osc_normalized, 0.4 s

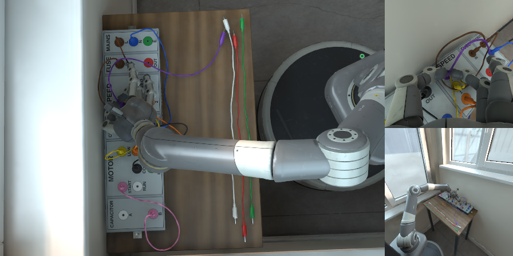R 712 -286 71, 19 -68 -71, -90 -40 15, 4, tips 0 -15 159, 30 95 177, 0 12 161, -30 95 176. Base. Camera 614 12 1373, -4 -11 -99, -90 43 -1

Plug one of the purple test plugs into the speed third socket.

[0.001, -0.002, -0.013, 0.000, 0.000, 0.000, 1.00, 0.000, 0.000, 0.000, 0.000, 0.000, 0.000, 0.000, 0.000, 0.000, 0.000, 0.000, 0.000, 0.000, 0.000, 0.000]
